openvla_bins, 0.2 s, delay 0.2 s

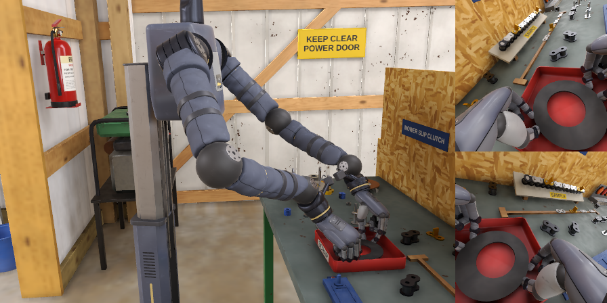R 315 282 1048, 17 88 44, 75 17 -63, 5, tips 15 32 124, 15 61 125, 6 44 74, -10 40 66, -22 39 60. L 409 254 1150, -17 98 6, -74 -17 65, 5, tips 14 -33 124, 15 -62 125, 6 -44 73, -10 -40 64, -21 -40 59. Base. Camera 553, -3 -97 -24

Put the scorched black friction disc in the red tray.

125 116 122 128 128 128 27 128 127 128 128 129 128 128 128 128 128 128 128 128 128 128 131 115 128 128 128 128 24 128 131 128 128 125 128 128 128 129 128 128 130 128 128 128 128 128 128
